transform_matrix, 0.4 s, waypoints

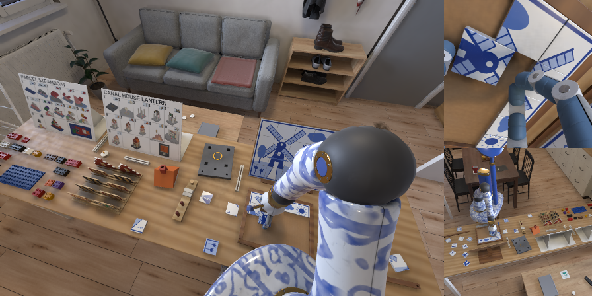R 299 239 39, 12 7 -99, 86 49 14, 44, tips 0 -76 146, 6 2 145, -7 2 146. Base. Head 45 54. Camera -8 203 789, 42 42 -80, 71 -71 0
matrix: -0.492 0.861 0.124 0.299 0.870 0.487 0.074 0.239 0.003 0.144 -0.990 0.039; gripper: 0.044; thumb: 0.000 -0.076 0.146; index: 0.006 0.002 0.145; middle: -0.007 0.002 0.146
base: 0.000 0.000 0.000
head: 0.785 0.936

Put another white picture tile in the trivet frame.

matrix: -0.493 0.861 0.125 0.321 0.870 0.487 0.074 0.253 0.003 0.146 -0.989 0.038; gripper: 0.027; thumb: 0.000 -0.072 0.147; index: 0.002 0.001 0.143; middle: -0.002 0.001 0.144
